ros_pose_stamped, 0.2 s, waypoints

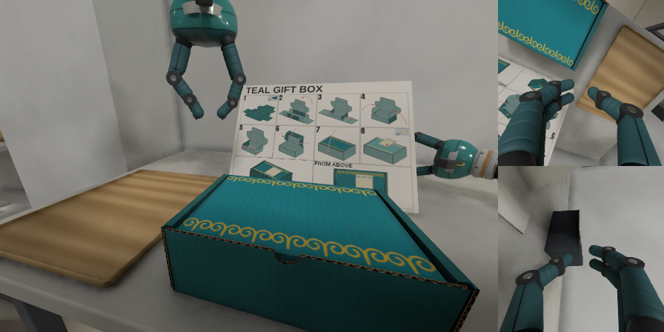R 724 -341 77, 78 62 -4, 3 2 100, 24, tips 0 -21 145, 12 20 146, -12 20 146. L 489 96 192, 0 0 -100, -25 97 0, 19, tips 0 19 146, 12 -18 146, -12 -18 146. Base. Head 5 18. Camera 196 9 193, 95 9 -30, 9 -100 0
right_pose: {position: {x: 0.7242, y: -0.3406, z: 0.0766}, orientation: {x: 0.313, y: 0.648, z: 0.625, w: 0.301}}
right_gripper: {position: 0.0240}
right_thumb: {thumb_x: 0.0000, thumb_y: -0.0212, thumb_z: 0.1451}
right_index: {index_x: 0.0115, index_y: 0.0197, index_z: 0.1465}
right_middle: {middle_x: -0.0115, middle_y: 0.0200, middle_z: 0.1463}
left_pose: {position: {x: 0.4895, y: 0.0961, z: 0.1921}, orientation: {x: -0.125, y: 0.992, z: -0.001, w: 0.001}}
left_gripper: {position: 0.0194}
left_thumb: {thumb_x: 0.0000, thumb_y: 0.0187, thumb_z: 0.1456}
left_index: {index_x: 0.0115, index_y: -0.0178, index_z: 0.1465}
left_middle: {middle_x: -0.0115, middle_y: -0.0178, middle_z: 0.1464}
base: {forward: 0.0000, left: 0.0000, turn_left: 0.000}
head: {pan: 0.091, tilt: 0.308}

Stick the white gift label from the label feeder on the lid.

right_pose: {position: {x: 0.7369, y: -0.2996, z: 0.0756}, orientation: {x: 0.313, y: 0.648, z: 0.625, w: 0.301}}
right_gripper: {position: 0.0242}
right_thumb: {thumb_x: 0.0000, thumb_y: -0.0214, thumb_z: 0.1449}
right_index: {index_x: 0.0115, index_y: 0.0203, index_z: 0.1461}
right_middle: {middle_x: -0.0115, middle_y: 0.0204, middle_z: 0.1462}
left_pose: {position: {x: 0.4894, y: 0.0959, z: 0.1922}, orientation: {x: -0.126, y: 0.992, z: 0.000, w: 0.000}}
left_gripper: {position: 0.0189}
left_thumb: {thumb_x: 0.0000, thumb_y: 0.0190, thumb_z: 0.1457}
left_index: {index_x: 0.0115, index_y: -0.0179, index_z: 0.1462}
left_middle: {middle_x: -0.0115, middle_y: -0.0176, middle_z: 0.1471}
base: {forward: -0.0006, left: 0.0003, turn_left: 0.000}
head: {pan: 0.082, tilt: 0.315}
